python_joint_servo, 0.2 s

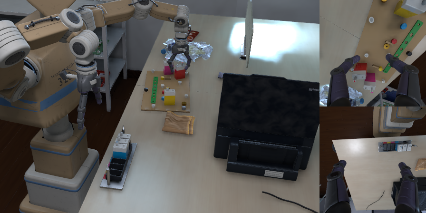R joints 153 36 -113 126 -74 48 87, 281 -247 385, 0 0 -100, 0 100 0, 126, tips 0 -74 146, 0 74 147. L joints 100 54 -128 44 -70 25 122, 394 608 131, 0 0 -100, -78 -62 0, 63, tips 0 40 146, 0 -39 147. Torso joints 504. Base. Camera 750 -1206 1094, -20 81 -55, 97 26 2
right.servo_j([2.664, 0.627, -1.966, 2.195, -1.296, 0.844, 1.512])
right.gripper.move(0.126)
right.move_thumb(0.000, -0.074, 0.146)
right.move_index(0.000, 0.074, 0.147)
left.servo_j([1.739, 0.941, -2.236, 0.774, -1.230, 0.445, 2.124])
left.gripper.move(0.063)
left.move_thumb(0.000, 0.040, 0.146)
left.move_index(0.000, -0.039, 0.147)
torso.move(0.504)
base.move(0.000, 0.000, 0.000)

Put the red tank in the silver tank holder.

right.servo_j([2.664, 0.631, -1.969, 2.196, -1.298, 0.842, 1.507])
left.servo_j([1.742, 0.941, -2.234, 0.781, -1.233, 0.440, 2.127])
left.move_thumb(0.000, 0.041, 0.146)
base.move(-0.007, 0.046, 0.001)
